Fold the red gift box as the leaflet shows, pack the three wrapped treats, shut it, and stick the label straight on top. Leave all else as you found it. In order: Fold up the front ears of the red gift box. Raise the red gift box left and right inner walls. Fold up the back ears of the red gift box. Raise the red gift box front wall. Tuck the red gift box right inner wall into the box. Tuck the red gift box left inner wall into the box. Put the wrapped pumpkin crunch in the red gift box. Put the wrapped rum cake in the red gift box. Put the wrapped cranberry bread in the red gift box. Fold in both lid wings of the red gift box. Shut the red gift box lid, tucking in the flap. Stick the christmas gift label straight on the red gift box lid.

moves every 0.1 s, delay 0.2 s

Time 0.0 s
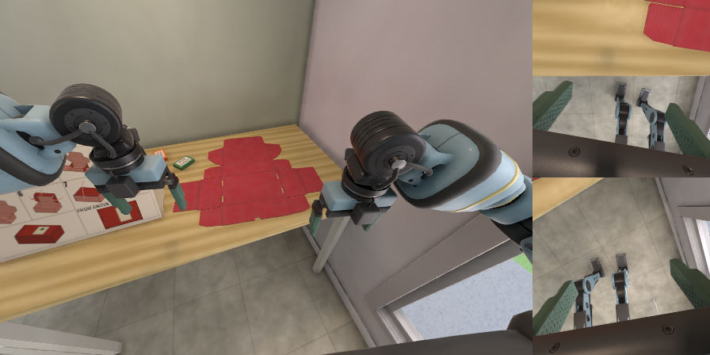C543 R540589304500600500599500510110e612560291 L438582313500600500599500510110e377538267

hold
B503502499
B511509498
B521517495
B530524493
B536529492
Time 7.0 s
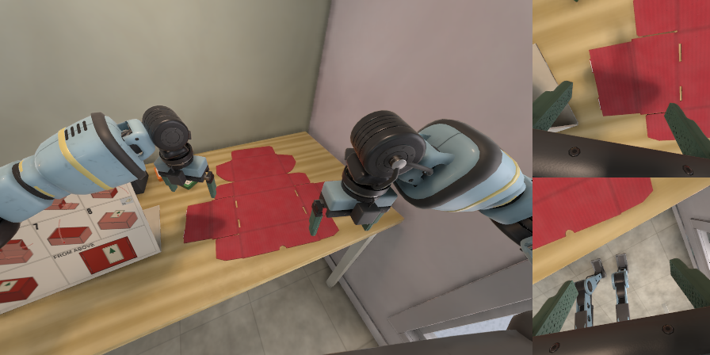C543 R540589304500600500599500510110e612560291 L449598341495599510600505492110e396553283

L522501503497488497500
L520501501497489498500
L518501500497491498500
L515501500497492498500
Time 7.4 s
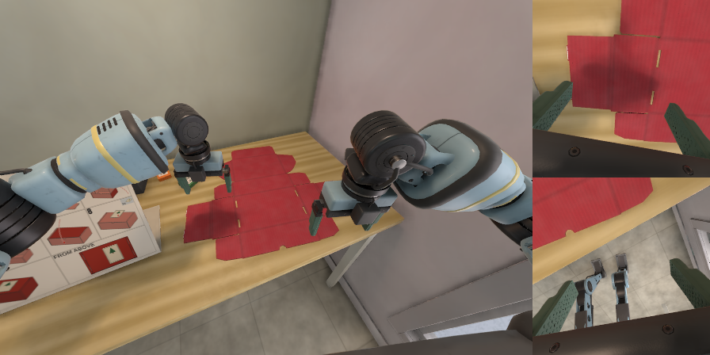C543 R540589304500600500599500510110e612560291 L459599342498600504599502511110e404554287

L512501501498493499500
L510500500499495499500
L507500500499496499500
L505500500
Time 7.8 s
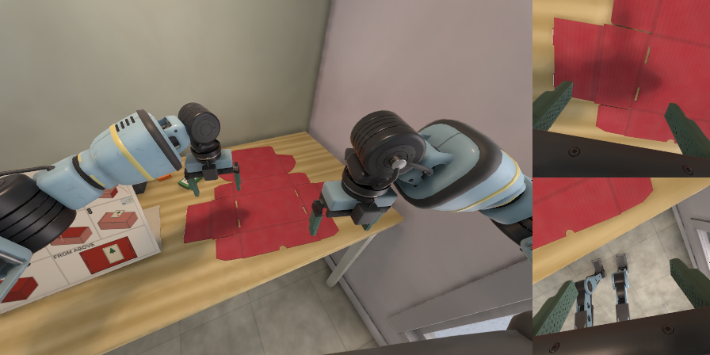C543 R540589304500600500599500510110e612560291 L465599342500600501598500521110e409555289

hold
hold
hold
hold
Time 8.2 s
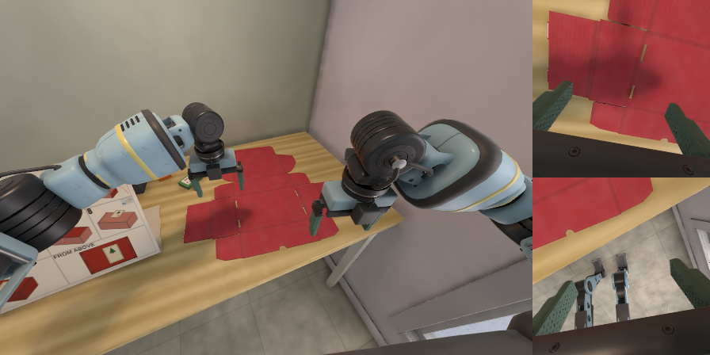C543 R540589304500600500599500510110e612560291 L466599342500600500597500523110e410555289

R499500499
R497501498498501501500
R495502496496502503500
R493502493495503504500
R490502491493504505500e501501499
R487502489491505507500e501500499
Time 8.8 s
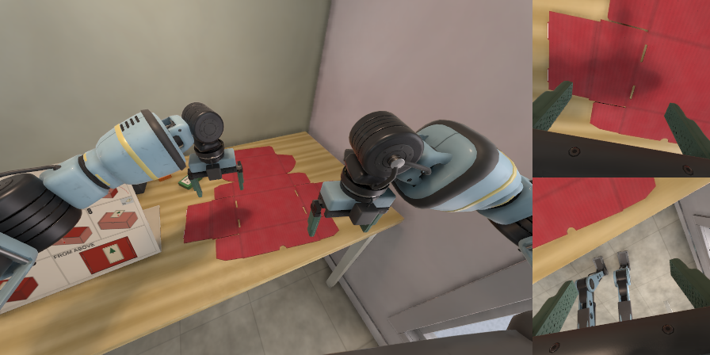C543 R539589303497600496600503508110e612561291 L466599342500600500597500523110e410555289

R485502486489506508500e501502499
R482502484487507509500e500505499
R480499483485509509500e500505499
R478496481482511510500e500505498
